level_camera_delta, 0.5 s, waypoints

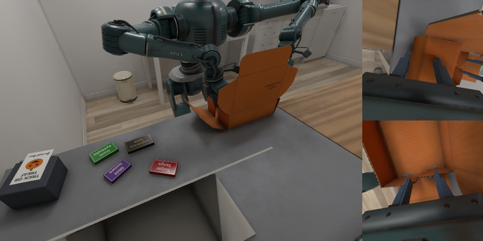R 133 407 596, 23 97 7, 38 -2 -92, 47. L 384 381 693, -27 81 -52, -80 -49 -34, 49. Base. Camera 489, -3 63 78, 100 5 0

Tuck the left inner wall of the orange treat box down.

R499505502501500501505 L484505494491494497500 B500500500
